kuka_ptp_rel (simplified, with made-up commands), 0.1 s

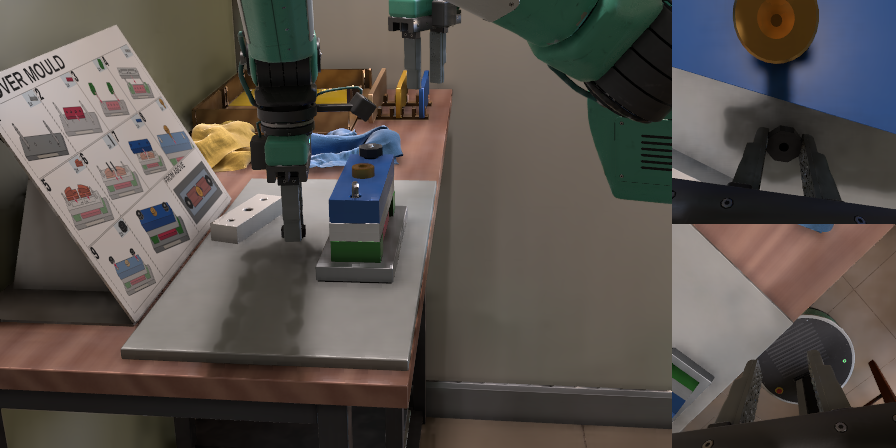R joints 128 33 -116 124 -65 71 98, 431 -108 1022, -1 1 -100, -32 -95 0, 43. L joints -51 141 37 122 105 -54 88, 479 230 902, -1 0 -100, -40 91 0, 29. Torso joints 579. Base. Camera -40 1187 1298, 41 -85 -34, -91 -42 -3

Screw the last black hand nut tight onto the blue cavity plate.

L: PTP_REL {A1 0.08, A2 0.00, A3 0.04, A4 0.02, A5 0.09, A6 -0.07, A7 -0.01}
L: GRIP(0.3)
